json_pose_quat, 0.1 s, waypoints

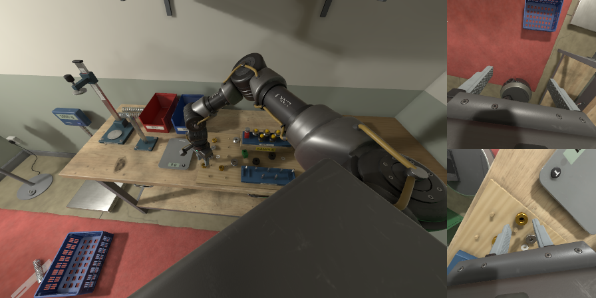R 518 -182 64, 1 0 -100, 97 26 1, 44. L 443 759 214, 0 1 -100, 80 -61 0, 110. Base. Head -32 52. Camera 89 -40 697, 54 -33 -78, -54 -84 -1
{"right": {"position": [0.518, -0.182, 0.064], "rotation": [0.002, 0.609, 0.793, 0.002], "gripper": 0.044}, "left": {"position": [0.443, 0.759, 0.214], "rotation": [0.001, -0.896, -0.444, -0.003], "gripper": 0.110}, "base": [0.000, 0.000, 0.000], "head": [-0.565, 0.901]}

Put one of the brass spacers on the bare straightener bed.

{"right": {"position": [0.520, -0.183, 0.062], "rotation": [0.000, 0.605, 0.796, 0.002]}, "left": {"position": [0.444, 0.758, 0.212], "rotation": [0.001, -0.897, -0.442, -0.003]}, "base": [0.000, 0.000, -0.001]}
